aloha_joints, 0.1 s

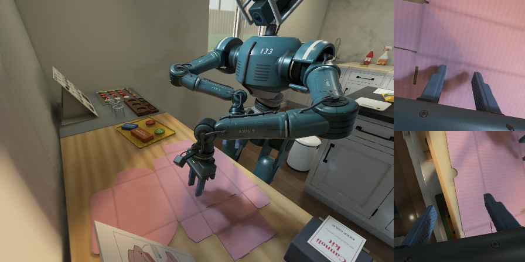R joints 79 3 -115 126 27 -80 45, 287 90 60, 49 38 -79, 86 -8 50, 74. L joints 78 36 -96 86 73 -69 46, 539 178 31, 17 -3 -98, -12 -99 0, 40. Torso joints 452. Base. Camera 780 526 481, -51 -71 -49, -82 57 1
[1.355, 0.636, -1.669, 1.499, 1.282, -1.207, 0.807, 0.37, 1.374, 0.053, -2.005, 2.206, 0.463, -1.402, 0.783, 0.67, 0.452, 0.000, 0.000, 0.000]

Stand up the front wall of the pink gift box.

[1.327, 0.627, -1.675, 1.478, 1.264, -1.182, 0.804, 0.37, 1.356, 0.047, -2.022, 2.199, 0.440, -1.407, 0.793, 0.62, 0.452, 0.000, 0.000, 0.000]
